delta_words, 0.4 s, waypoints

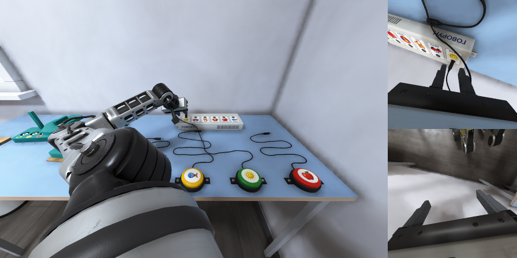R 409 130 -242, 0 100 0, -44 0 90, 110. L -61 297 610, 26 70 67, -96 22 15, 30. Base. Head 64 33. Camera 393, 0 54 84, 100 0 0

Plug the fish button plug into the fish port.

R right 0 L left 4 up 18 near 38 tipnear 16 ccw 16 tipright 11 open 4 B500500500 E499500
